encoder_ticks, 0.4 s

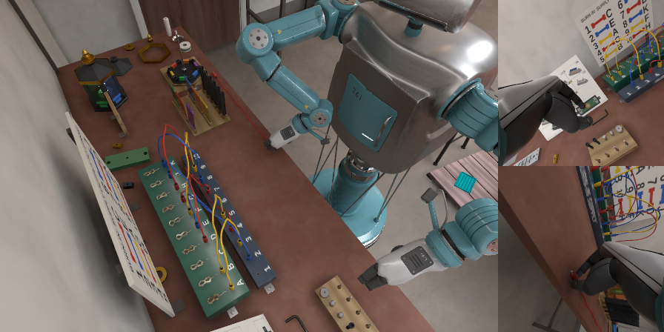R joints 101 10 -127 127 50 -104 116, 378 -140 14, 3 -50 -87, 100 0 3, 1, tips 13 35 124, 16 57 125, 6 44 69. L joints 119 85 -97 116 81 -58 36, 502 375 245, 16 -17 -97, -99 1 -16, 9, tips 16 -30 124, 15 -65 125, 6 -43 74. Torso joints 288. Base. Camera 788 401 890, -28 -48 -83, -85 52 -2
3201,2157,604,3499,2615,863,3364,1,13,35,124,16,57,125,6,44,69,3407,3019,946,3363,2966,1389,2456,9,16,-30,124,15,-65,125,6,-43,74,288,0,0,2048

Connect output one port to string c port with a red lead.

3219,2157,641,3506,2649,851,3354,0,16,45,121,17,48,122,6,44,64,3407,3019,946,3363,2966,1389,2456,9,16,-30,124,15,-64,125,6,-43,73,288,0,0,2048
